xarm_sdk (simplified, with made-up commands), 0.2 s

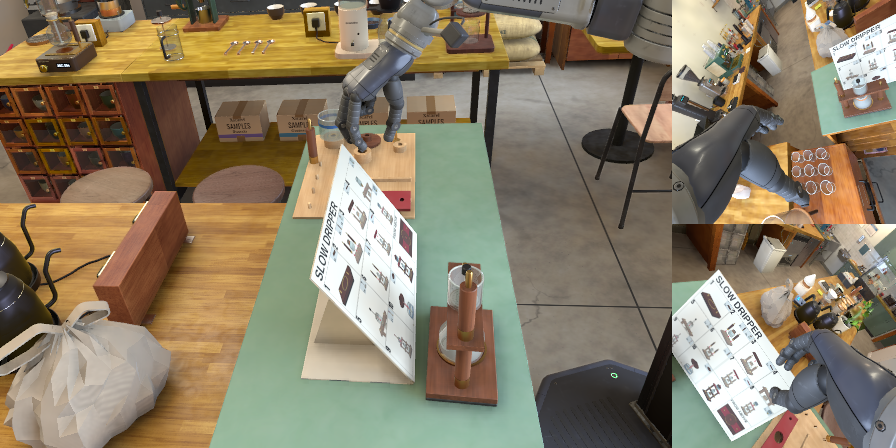R 616 -99 1191, 0 0 -100, 100 7 0, 31, tips 14 23 124, 24 69 125, 7 70 125, -10 40 66, -21 39 60. L 362 369 1349, 0 0 -100, -100 0 0, 96, tips 15 12 123, 21 -106 124, 4 -106 125, -13 -107 122, -28 -104 102. Base. Camera 827 661 1613, -14 -79 -60, -97 24 -8
right.set_servo_cartesian([615.8, -98.8, 1190.7, 179.8, -0.1, 94.1])
right.set_gripper_position(277)
right.move_thumb(14.5, 23.4, 124.4)
right.move_index(24.0, 69.4, 125.2)
right.move_middle(6.7, 70.0, 125.1)
right.move_ring(-10.0, 39.9, 65.9)
right.move_little(-21.1, 39.0, 59.6)
left.set_servo_cartesian([361.8, 369.3, 1348.7, 179.9, -0.2, -90.0])
left.set_gripper_position(850)
left.move_thumb(15.1, 12.0, 123.1)
left.move_index(21.1, -105.7, 124.2)
left.move_middle(4.0, -106.2, 125.3)
left.move_ring(-12.5, -106.9, 121.5)
left.move_little(-28.1, -104.4, 102.2)
base.move(0.0, 0.0, 0.0)

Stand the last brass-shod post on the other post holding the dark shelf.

right.set_servo_cartesian([621.4, -153.0, 1183.6, 179.7, 0.3, 90.7])
right.move_thumb(14.6, 23.1, 124.4)
right.move_index(24.0, 69.3, 125.2)
right.move_middle(6.7, 70.2, 125.2)
right.move_ring(-10.1, 40.7, 65.3)
right.move_little(-21.2, 39.3, 59.4)
left.set_servo_cartesian([361.6, 369.3, 1348.6, 179.9, -0.1, -90.0])
